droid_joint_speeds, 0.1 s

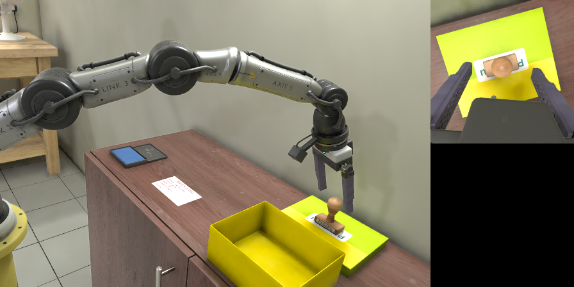R joints 28 58 5 40 3 56 -8, 630 -317 910, 32 -12 -94, -35 -94 0, 80. Camera -17 -615 1294, 62 67 -41, 76 -64 10

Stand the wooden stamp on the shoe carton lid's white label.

[0.01, -0.41, -0.01, 0.24, 0.00, 0.18, 0.00, 0.00]
